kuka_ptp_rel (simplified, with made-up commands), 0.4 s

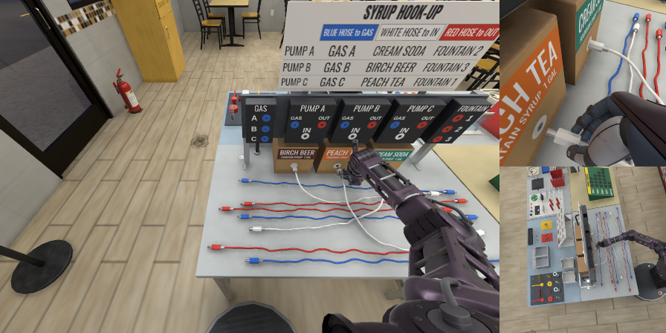R joints 37 52 -40 64 41 -64 123, 549 -456 60, 51 29 -81, -18 -89 -43, 11, tips 13 27 104, 20 51 105, 5 49 105, -8 36 47, -18 35 43. Torso joints 722. Base. Head -9 49. Camera 128 -15 661, 65 -10 -75, -15 -99 0

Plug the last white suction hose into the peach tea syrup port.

PTP_REL {A1 2.73, A2 -1.95, A3 -0.55, A4 -3.75, A5 -0.04, A6 -2.37, A7 -1.09}
GRIP(0.0)
